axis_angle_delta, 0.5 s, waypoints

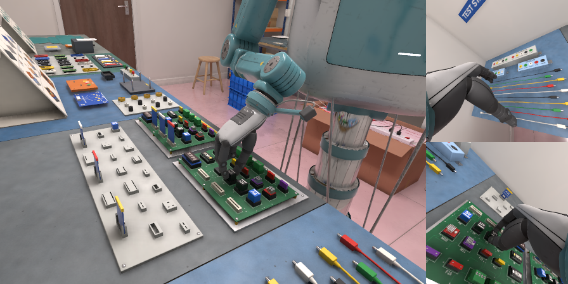R 341 -225 36, 4 -3 -100, 80 -59 5, 1, tips 15 36 124, 17 59 125, 7 45 64. L 491 113 308, 0 0 -100, -100 0 0, 96, tips 15 12 123, 21 -106 124, 4 -106 125. Base. Camera 801 -82 356, -82 -33 -47, -40 91 5

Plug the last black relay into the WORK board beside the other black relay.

right position: -0.4 0.1 -1.6; rotation: 0.18 0.98 0.01 0.3; gripper: 0.0; thumb: 0.4 2.9 -1.3; index: 0.4 -2.8 -1.3; middle: 0.0 0.0 -0.1
left position: 0.1 0.0 0.0
base: 0.0 0.0 0.0
